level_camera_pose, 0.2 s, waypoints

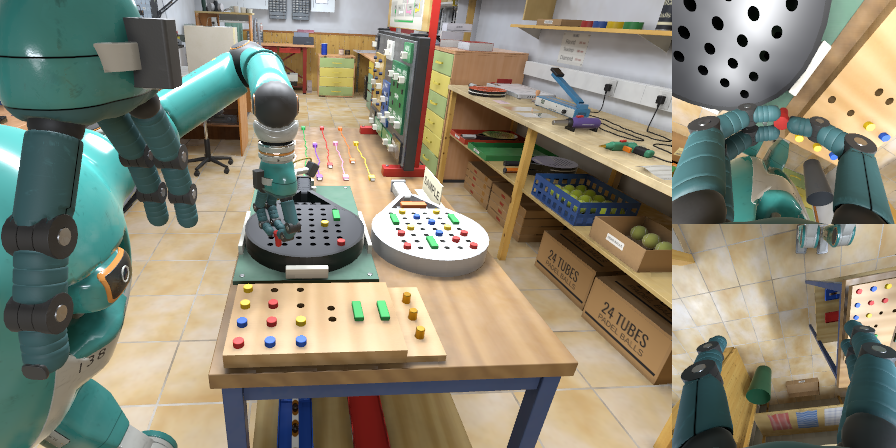R -123 136 220, 0 100 0, 4 0 100, 126, tips 0 -75 146, 12 74 147, -12 74 147. L -90 362 675, 0 100 0, 57 0 -82, 6, tips 0 12 129, 12 -11 130, -12 -11 130. Base. Camera 445, 2 44 90, 100 -4 0
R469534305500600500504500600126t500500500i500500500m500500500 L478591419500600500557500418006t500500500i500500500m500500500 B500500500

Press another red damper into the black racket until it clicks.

L473592428500600500557501418000t500493497i500506497m500506497
